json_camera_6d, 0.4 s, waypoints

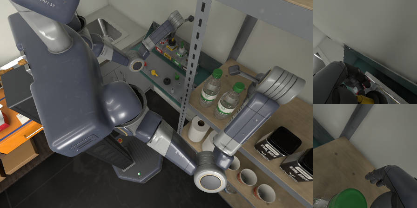R 344 -32 578, 7 49 87, 58 -73 36, 96, tips 15 -12 123, 21 106 124, 4 106 125, -13 107 122, -28 104 102. L 95 -425 1026, 9 48 87, 32 82 -48, 3, tips 11 -54 112, 24 -71 125, 6 -74 125, -10 -41 66, -22 -39 60. Base. Camera 1744, -7 -48 -87
{"right": {"position": [0.344, -0.032, 0.578], "rotation": [-0.810, -0.484, 0.333, 0.583, -0.727, 0.362], "gripper": 0.096, "thumb": [0.015, -0.012, 0.123], "index": [0.021, 0.106, 0.124], "middle": [0.004, 0.106, 0.125], "ring": [-0.013, 0.107, 0.122], "little": [-0.028, 0.104, 0.102]}, "left": {"position": [0.095, -0.425, 1.026], "rotation": [0.942, -0.326, 0.083, 0.324, 0.816, -0.479], "gripper": 0.003, "thumb": [0.011, -0.054, 0.112], "index": [0.024, -0.071, 0.125], "middle": [0.006, -0.074, 0.125], "ring": [-0.010, -0.041, 0.066], "little": [-0.022, -0.039, 0.060]}, "base": [0.000, 0.000, 0.000]}

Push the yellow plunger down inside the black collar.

{"right": {"position": [0.347, -0.032, 0.579], "rotation": [-0.810, -0.483, 0.332, 0.583, -0.727, 0.364], "gripper": 0.096, "thumb": [0.015, -0.012, 0.123], "index": [0.021, 0.106, 0.124], "middle": [0.004, 0.106, 0.125], "ring": [-0.013, 0.107, 0.122], "little": [-0.028, 0.104, 0.102]}, "left": {"position": [0.104, -0.411, 1.034], "rotation": [0.993, -0.115, -0.011, 0.094, 0.863, -0.497], "gripper": 0.017, "thumb": [0.015, -0.034, 0.124], "index": [0.024, -0.062, 0.125], "middle": [0.006, -0.067, 0.125], "ring": [-0.010, -0.041, 0.066], "little": [-0.021, -0.039, 0.059]}, "base": [0.000, 0.000, 0.000]}
